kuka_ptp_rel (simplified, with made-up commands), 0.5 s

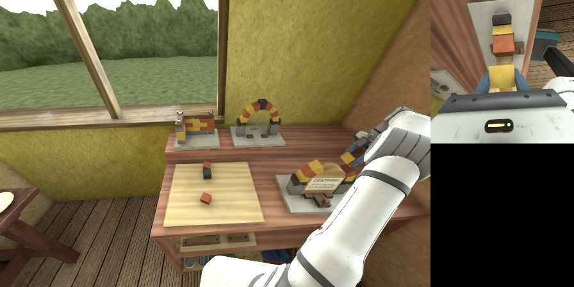R joints 41 47 56 13 91 -142, 569 -377 262, -5 34 -94, -99 -17 -1, 48. Torso joints 531. Base. Head 8 39. Camera 8 161 753, 77 10 -63, 13 -99 0

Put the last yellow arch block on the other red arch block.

PTP_REL {A1 0.38, A2 0.32, A3 0.99, A4 -0.08, A5 -0.94, A6 0.06}
GRIP(39.9)
